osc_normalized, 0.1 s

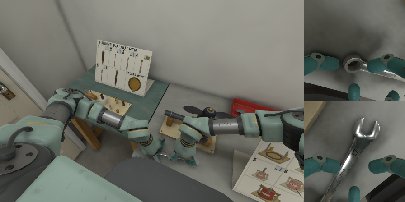R 365 6 28, -7 -3 -100, -97 -22 8, 46, tips 0 -31 133, 27 16 132, -27 16 133. L 338 119 11, 11 -31 -94, 94 -26 19, 44, tips 0 28 132, 29 -16 133, -24 -14 132. Base. Head 25 48. Camera 97 35 689, 60 28 -75, 42 -91 0

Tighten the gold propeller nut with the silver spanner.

[0.047, -0.033, 0.138, 0.062, -0.034, 0.155, 0.34, 0.000, 0.000, 0.000, 0.000, 0.000, 0.000, 0.000, 0.000, 0.000, 0.006, 0.003, -0.006, 0.069, 0.045, 0.104, 0.39, 0.000, 0.000, 0.000, -0.007, 0.001, -0.003, 0.000, 0.000, 0.000, 0.000, 0.000, 0.000, 0.000, 0.000]
